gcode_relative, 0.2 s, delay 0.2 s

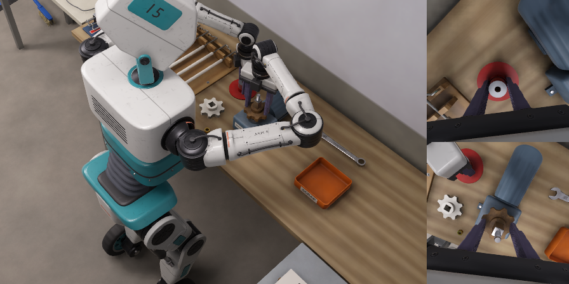R 422 -127 126, 0 0 -100, 32 -95 0, 61. L 525 41 19, 0 0 -100, -50 -87 0, 43. Base. Camera -497 -899 1495, 41 44 -80, 75 -66 2

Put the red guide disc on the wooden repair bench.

T1 G91 G1 X0.0 Y0.0 Z0.0 A0.0 B0.0 C0.0 S30.6
T2 G91 G1 X0.0 Y0.0 Z0.0 A0.0 B0.0 C0.0 S61.9
